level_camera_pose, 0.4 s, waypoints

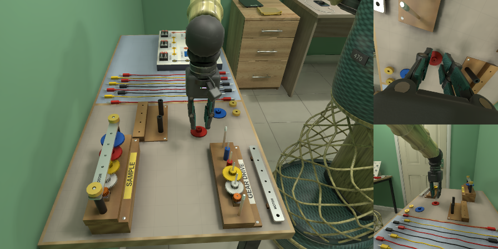R 40 436 535, 0 100 -1, -100 0 -5, 27. Camera 499, 0 65 76, 100 -1 0
R510609384500600499400500495027

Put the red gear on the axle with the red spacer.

R510619384500600499400500495027
